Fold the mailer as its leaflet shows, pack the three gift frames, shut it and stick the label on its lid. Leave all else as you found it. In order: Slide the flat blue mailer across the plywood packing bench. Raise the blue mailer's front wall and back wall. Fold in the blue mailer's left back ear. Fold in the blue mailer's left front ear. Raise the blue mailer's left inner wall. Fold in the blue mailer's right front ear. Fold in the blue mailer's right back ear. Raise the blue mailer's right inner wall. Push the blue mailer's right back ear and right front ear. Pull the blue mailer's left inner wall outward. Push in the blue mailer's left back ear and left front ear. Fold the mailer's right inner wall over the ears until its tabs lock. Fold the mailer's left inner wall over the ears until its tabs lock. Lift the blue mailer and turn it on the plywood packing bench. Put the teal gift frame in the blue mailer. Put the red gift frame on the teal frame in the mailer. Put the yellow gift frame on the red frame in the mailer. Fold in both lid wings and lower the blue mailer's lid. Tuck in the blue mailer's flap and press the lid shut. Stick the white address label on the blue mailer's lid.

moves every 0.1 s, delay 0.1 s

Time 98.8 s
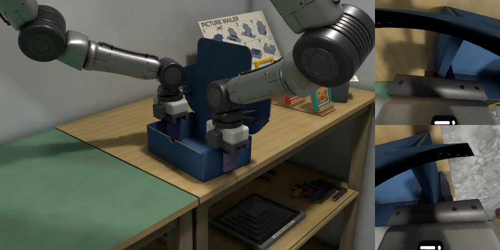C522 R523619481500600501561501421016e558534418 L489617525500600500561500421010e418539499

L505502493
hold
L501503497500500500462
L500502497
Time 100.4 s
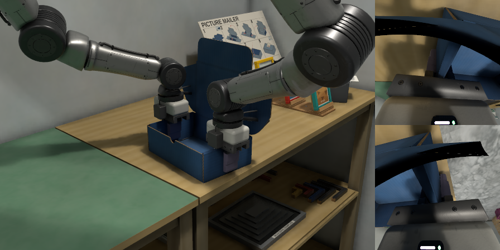C522 R523619480500600500561500421016e558534418 L489617525500600500561500421009e418540498

L499501500499500500506
L499504500
L499508500
L499511500
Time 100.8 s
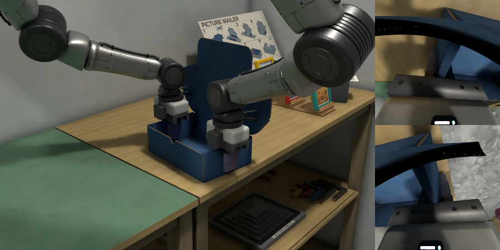C522 R523619480500600500561500421016e558534418 L489618525500600500561500421009e418539498

L499514499
L498515499
L498515499499500499519
L498515499
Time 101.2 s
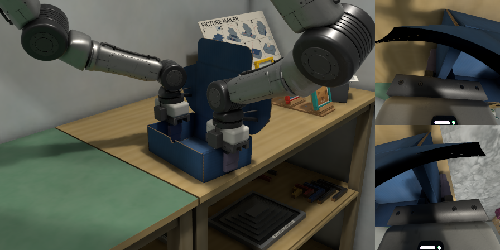C522 R523619480500600501561501421016e558534418 L489619525500600500561500421010e420539498

hold
hold
L496514500501500502500
L493513503506500506500
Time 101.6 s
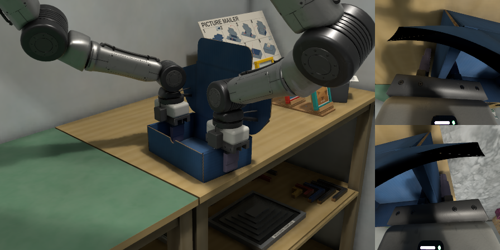C522 R523619481500600501561501421016e558534418 L490619525502600500561499421029e419539498

L491513506510500510500
L492513505508500508500
hold
hold
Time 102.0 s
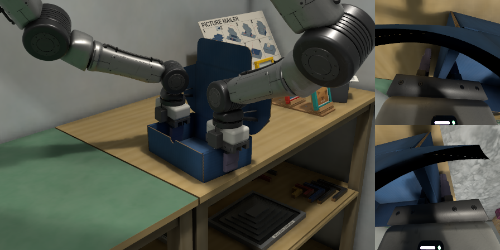C522 R523619480500600501561501421016e558534418 L488619527494599511561512421029e421539497

hold
L496508500
L496503500
L497503499
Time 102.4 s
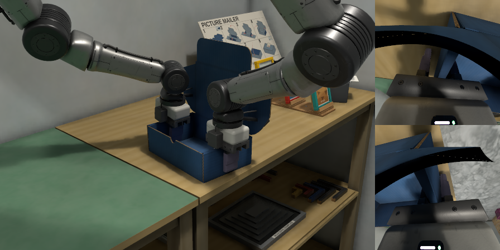C522 R523619481500600501561501421016e558534418 L488619527493599511561512421029e421539498

hold
hold
R500500498500500500496 L500499496494500496496e494499504
R500496498 L502496493489500492500e489501506
R499496499500500500496 L502496495491500493496e491502504
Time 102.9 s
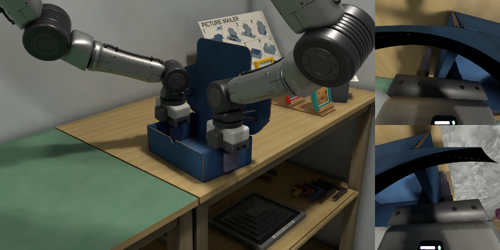C522 R523619480500600501561501421016e559533417 L488618526496600505561506421029e419539499

R500498500
R501500499500500500497
L500500500
hold
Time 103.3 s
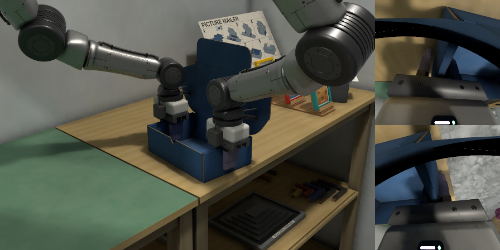C522 R523618480500600501561501421012e559533417 L489617525501600499561499421029e418539499

L500500500500500500496
L500501500500500500496
R500500500500500500497
L500500500500500500496
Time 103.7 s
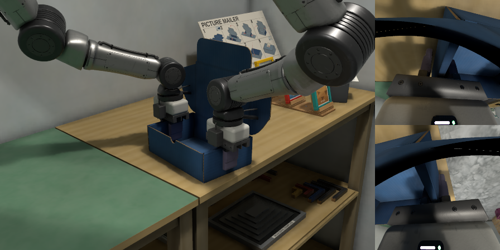C522 R523618480500600501561500421010e559533417 L489617525501600499561499421023e418539499

L500500500500500500496
hold
hold
hold
hold
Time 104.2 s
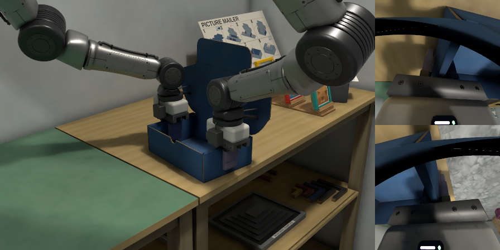C522 R523618480500600500561500421009e559533417 L489617525501600499561499421021e418539499

hold
L500500500500500500496
hold
L500500500500500500497
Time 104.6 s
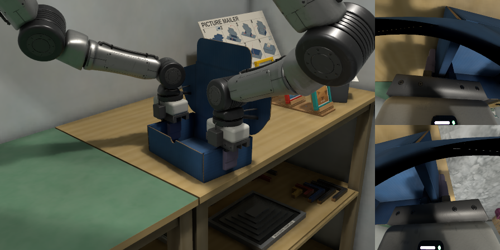C522 R523618480500600500561500421009e559533417 L489617525501600499561499421013e418539499

hold
L500501501500500500497
R500500500
hold
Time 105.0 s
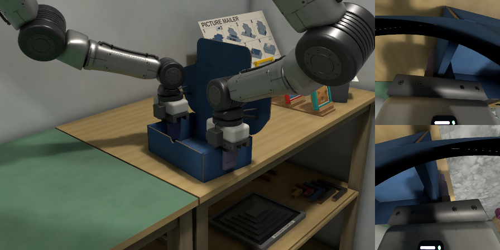C522 R523618480500600500561500421009e559533417 L489617525501600500561499421010e418539499

R500500500500500500500
hold
L500500500
R500497500 L500497500
R500494500 L499494500
R499494502500497500500 L494493498500497500500
R499495505500493500500 L488495496500493500500
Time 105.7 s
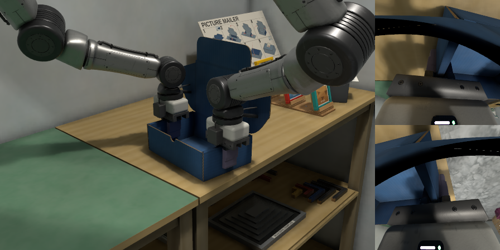C522 R523616480500600500561500421009e560533417 L489616525500600500561499421010e416540499

R497496509500489500500 L480496494500488500500
R496496512500486500500 L476496492500485500500
R495498514500484500500 L474498490500484500500
R495499514500484500500e501499518 L475500489499484500500
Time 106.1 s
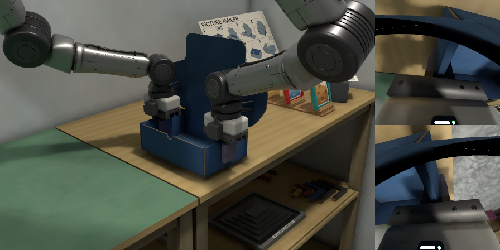C522 R522614483500600500572500431009e560532420 L481614522500600500572500431010e407543498

R494500515500484500500 L476500489499484500500
R493500516500484500500 L477500489500484500500
R492500516500484500500 L476500488500484500500
R491500515500484500500 L478500487500484500500
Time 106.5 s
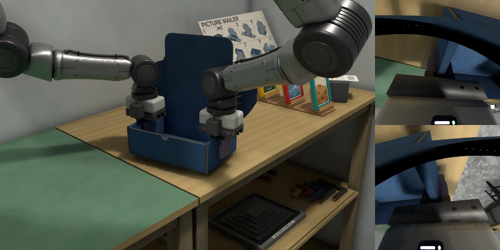C522 R520614490500600500587500450009e560533428 L471614518500600500587500450010e396548493

R491500516500485500500 L480500487500484500500
R490500516500485500500 L481500487500485500500
R491500514500487500500 L484501489500487500500
R493500510500491500500 L489501492500491500500
